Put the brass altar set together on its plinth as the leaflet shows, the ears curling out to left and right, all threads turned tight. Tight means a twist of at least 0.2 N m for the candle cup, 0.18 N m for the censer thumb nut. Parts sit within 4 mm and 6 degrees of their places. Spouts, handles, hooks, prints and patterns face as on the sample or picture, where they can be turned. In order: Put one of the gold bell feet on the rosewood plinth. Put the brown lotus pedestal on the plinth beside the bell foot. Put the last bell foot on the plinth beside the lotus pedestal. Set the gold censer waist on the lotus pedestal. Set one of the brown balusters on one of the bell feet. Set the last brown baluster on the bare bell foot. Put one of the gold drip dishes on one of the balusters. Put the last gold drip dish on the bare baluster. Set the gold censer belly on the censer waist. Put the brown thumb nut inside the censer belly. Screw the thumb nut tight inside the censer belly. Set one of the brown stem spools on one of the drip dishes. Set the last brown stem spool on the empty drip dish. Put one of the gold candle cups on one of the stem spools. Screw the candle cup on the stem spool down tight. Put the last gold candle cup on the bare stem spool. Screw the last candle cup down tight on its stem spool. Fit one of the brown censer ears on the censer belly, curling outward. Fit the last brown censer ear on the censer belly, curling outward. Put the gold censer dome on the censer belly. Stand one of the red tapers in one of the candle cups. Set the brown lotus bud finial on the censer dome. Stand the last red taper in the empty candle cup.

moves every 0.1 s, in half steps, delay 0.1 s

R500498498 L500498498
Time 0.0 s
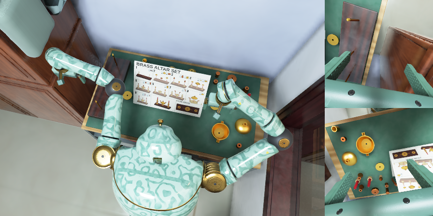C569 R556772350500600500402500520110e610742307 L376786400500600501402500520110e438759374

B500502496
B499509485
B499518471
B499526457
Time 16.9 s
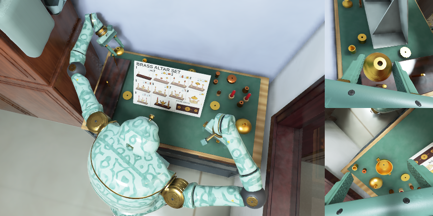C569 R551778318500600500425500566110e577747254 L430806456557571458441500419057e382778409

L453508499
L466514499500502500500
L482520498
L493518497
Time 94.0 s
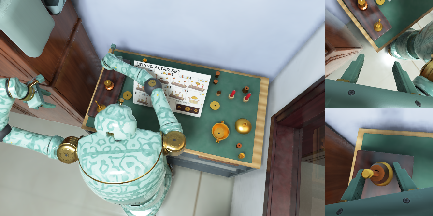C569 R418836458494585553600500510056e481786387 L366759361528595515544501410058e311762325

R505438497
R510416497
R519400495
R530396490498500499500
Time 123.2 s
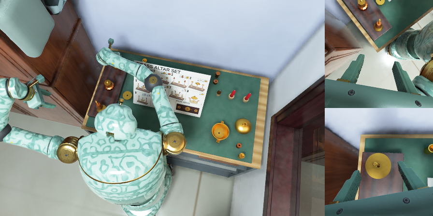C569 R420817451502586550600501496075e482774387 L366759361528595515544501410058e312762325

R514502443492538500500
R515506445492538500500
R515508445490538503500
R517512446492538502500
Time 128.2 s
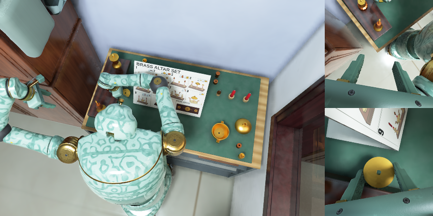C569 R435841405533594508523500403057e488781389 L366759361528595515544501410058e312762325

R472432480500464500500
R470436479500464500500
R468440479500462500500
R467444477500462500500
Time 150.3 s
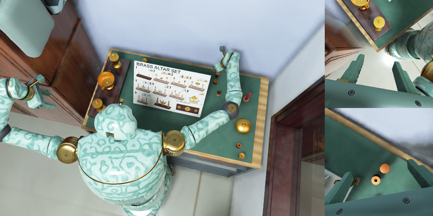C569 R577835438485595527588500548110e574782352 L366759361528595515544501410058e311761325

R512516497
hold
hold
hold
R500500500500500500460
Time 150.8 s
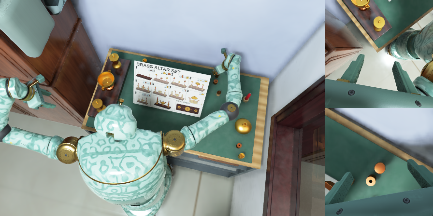C569 R579839438486595527588500548110e574784352 L366759361528595515544501410058e311761325

R500500500500498500460
R500498500500498500460
R499498498500500500474
hold
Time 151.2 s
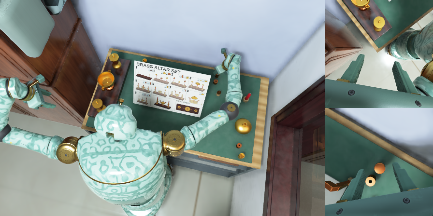C569 R579839438485595527588500548052e574784352 L366759361528595515544501410058e311761325

hold
R500508500
R501522502
R499534502
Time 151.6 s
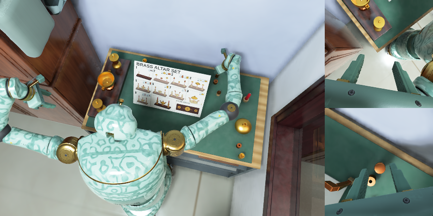C569 R579839438485595527588500548044e574784352 L366759361528595515544501410058e311761325

R498540501
R500536500
R500526500
R500516500
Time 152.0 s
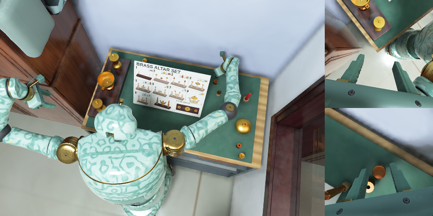C569 R579848439485595527588500548044e573787353 L366759361528595515544501410058e311761325

R499506498
hold
hold
hold
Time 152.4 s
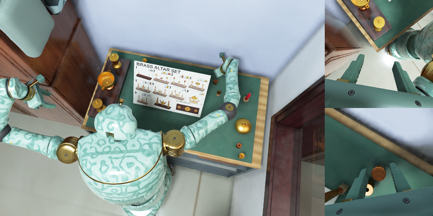C569 R579850439485595527588500548044e573788353 L366759361528595515544501410058e311761325

R500498500500500500460
R500498500500500500460
R500498500500500500462
hold
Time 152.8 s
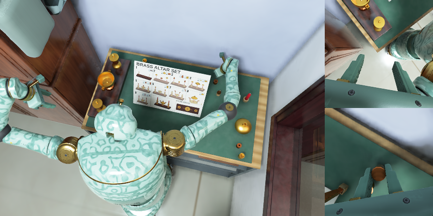C569 R579850439485595527588500548025e572788353 L366759361528595515544501410058e311761325

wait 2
R499484498
R499468498
R496446499
R491426498
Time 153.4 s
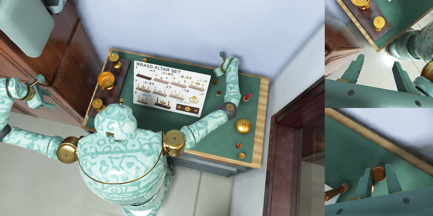C569 R579847439485595527588500548025e573787353 L366759361528595515544501410058e311761325

R478410495500498500500
R467402494
R454404491500496500500
R446406489
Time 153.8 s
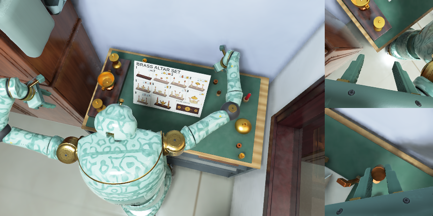C569 R574829438485595527587500549025e574781351 L366759361528595515544501410058e311761325

R437410489498496501500
R433414488501494502500
R429418488501494502500
R426420484501494502500
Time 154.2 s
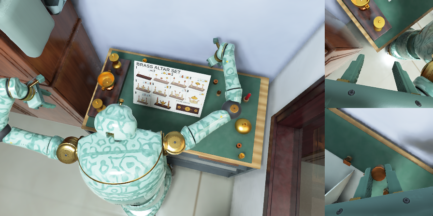C569 R560807435484595526585500552025e574773351 L366759361528595515544501410058e311761325

R421422483500494500500
R419426484500494500500e486464516
R416432480500494500500e482464519
R416436478499494502500e482468517
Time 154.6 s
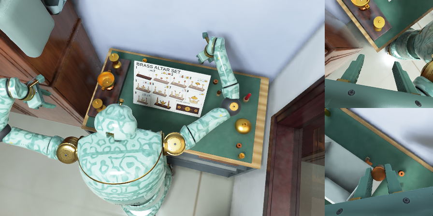C569 R543791432483595526583499556025e571766354 L366759361528595515544501410058e311761325

R411440476501494502500
R407448475500494500500
R405454475500494500500
R403460476498492501500
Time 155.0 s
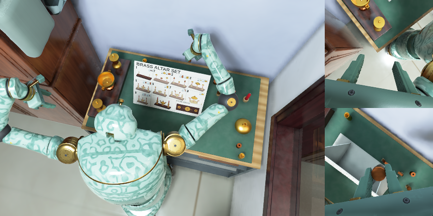C569 R526780427482595525581500559025e567762357 L366759360528595515544501410058e311761325

R400468474498492501500
R398476475500494500500
R397484477500494500500
R396492482501494502500
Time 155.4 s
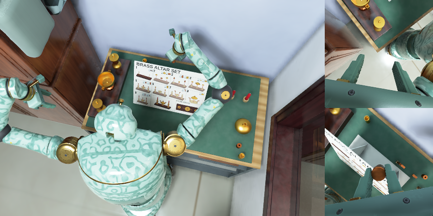C569 R504773422482595523578500563025e559756364 L366759361528595515544501410058e311761325

R395500484501494502500
R393508486500492500500
R394516490500492500500
R397522492500494500500
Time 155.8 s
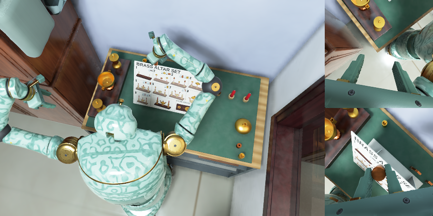C569 R481774418481596522575500566025e548754373 L366759361528595515544501410058e311761325

R398528496501496502500
R398530498501494502500
R401536499
R401540501500496500500
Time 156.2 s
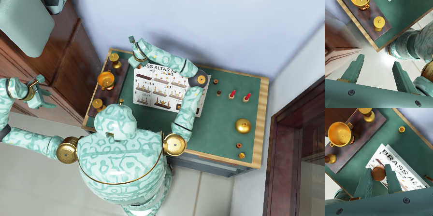C569 R458780417480596521572500569025e532755382 L366759361528595515544501410058e311761325

R402542505501496502500
R404544504501494502500
R406546504
R406548506502496499500
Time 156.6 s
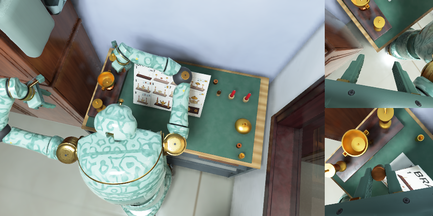C569 R434790418479596519569501572025e510760388 L366759361528595515544501410058e311761325

R408552505502496501500
R412556504
R425564507502498501500e432546501
R441568505
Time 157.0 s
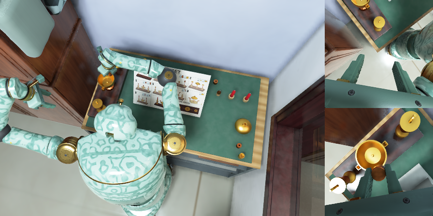C569 R414802419478596519568500574025e493767389 L366759361528595515544501410058e311761325

R468564502500498500500
R490554503
R502544501
R502534501
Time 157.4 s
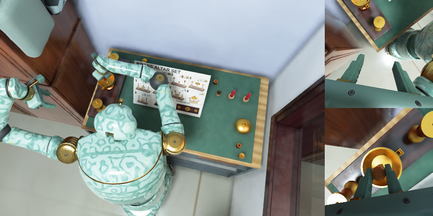C569 R408814419478596519567500574025e489773389 L366759361528595515544501410058e311761325

R502518499
hold
R502498499
hold
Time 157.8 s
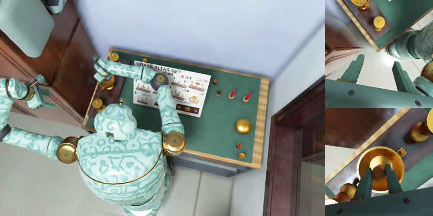C569 R408819419478596519567500574025e490776389 L366759361528595515544501410058e311761325

hold
R500502500
R500506500
R501508498
R501506498
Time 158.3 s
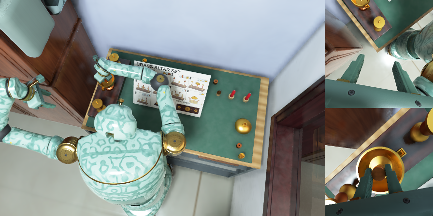C569 R408820419478596519567500574025e490777389 L366759361528595515544501410058e311761325

R502506499502500501500
R500508500
R499508498
R499508498
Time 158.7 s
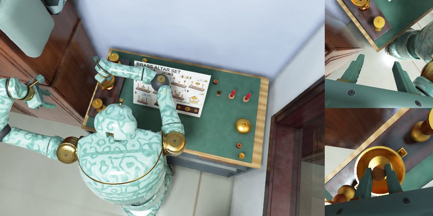C569 R408823419478595520567500574025e490779389 L366759361528595515544501410058e311761325

R501508498
R502506499
R500504500
hold
